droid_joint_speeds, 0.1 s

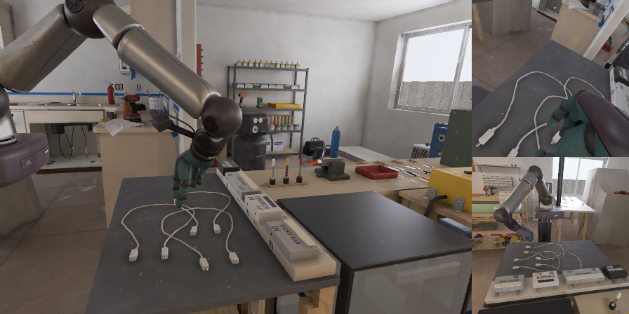R joints 22 58 -14 67 -147 -92 49, 496 -177 137, -26 -2 -97, -7 100 0, 21, tips 15 22 124, 15 72 125, 6 43 74, -10 40 66, -22 39 60. Torso joints 787. Base. Camera 449 -810 394, 27 93 -25, 96 -27 3

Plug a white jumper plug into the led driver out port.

[-0.57, 0.55, -0.45, -0.82, -0.22, -0.62, -0.68, 0.78, 0.000, 0.000, 0.000, 0.000, 0.000, 0.000, 0.000, 0.000, 0.000, 0.000, 0.000, 0.000, 0.000, 0.000, 0.000, 0.003, 0.000, 0.000, 0.00]
